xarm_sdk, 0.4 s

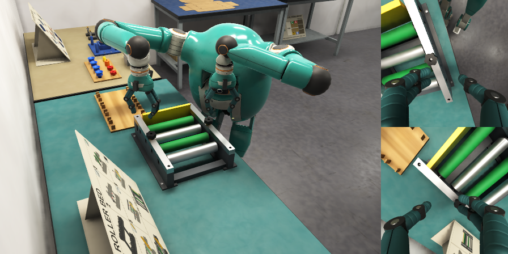R 517 -176 173, 1 0 -100, -7 100 0, 51, tips 0 -34 146, 12 34 146, -12 34 147. L 383 73 169, 1 -1 -100, -43 91 -1, 52, tips 0 35 145, 12 -34 147, -12 -34 146. Base. Camera 1360 319 765, -78 -29 -56, -36 93 2
right.set_servo_cartesian([517.3, -176.3, 172.9, 179.9, 0.6, -175.7])
right.set_gripper_position(346)
right.move_thumb(0.0, -34.5, 145.7)
right.move_index(11.5, 34.4, 146.3)
right.move_middle(-11.5, 33.6, 146.8)
left.set_servo_cartesian([383.1, 72.8, 168.6, -179.4, 0.3, -154.8])
left.set_gripper_position(350)
left.move_thumb(0.0, 35.3, 145.4)
left.move_index(11.5, -33.9, 146.7)
left.move_middle(-11.5, -33.8, 146.4)
base.move(0.0, 0.0, 0.0)

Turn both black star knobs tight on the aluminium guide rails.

right.set_servo_cartesian([464.9, -251.5, 211.9, 179.9, 0.2, -160.9])
right.set_gripper_position(350)
right.move_thumb(0.0, -34.8, 145.7)
right.move_index(11.5, 34.2, 146.3)
right.move_middle(-11.5, 33.9, 146.8)
left.set_servo_cartesian([389.3, 152.3, 210.8, -179.5, -0.1, -139.0])
left.set_gripper_position(357)
left.move_thumb(0.0, 35.6, 145.4)
left.move_index(11.5, -34.2, 146.6)
left.move_middle(-11.5, -34.8, 146.3)
base.move(0.1, 0.0, 0.0)
